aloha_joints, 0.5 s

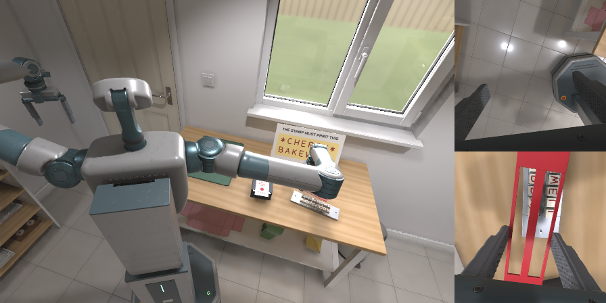R joints 97 116 -117 92 -93 69 -69, 190 -788 115, 1 1 -100, -72 69 0, 65. L joints -18 123 24 112 120 -81 32, 474 439 457, 0 0 -100, 0 -100 0, 128. Torso joints 794. Base. Camera -543 -174 1112, 72 -16 -67, -18 -98 4
[-0.314, 2.141, 0.421, 1.957, 2.094, -1.419, 0.557, 1.00, 1.691, 2.029, -2.040, 1.604, -1.632, 1.207, -1.207, 0.51, 0.794, 0.000, 0.000, 0.000]

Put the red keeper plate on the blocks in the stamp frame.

[-0.320, 2.140, 0.420, 1.959, 2.088, -1.412, 0.558, 1.00, 1.779, 2.051, -2.234, 1.366, -1.571, 1.079, -1.564, 0.43, 0.797, 0.000, 0.000, 0.000]
